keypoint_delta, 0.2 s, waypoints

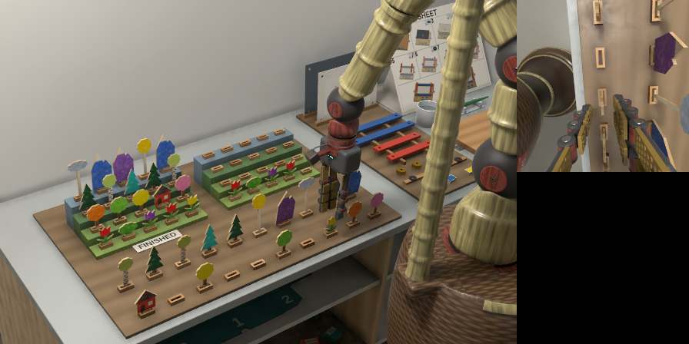R 221 1062 1489, 0 100 0, -58 0 82, 30. Base. Camera 1155, 2 55 84, 100 -4 0

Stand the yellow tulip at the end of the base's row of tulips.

R500506499500499500500499500 B500500500
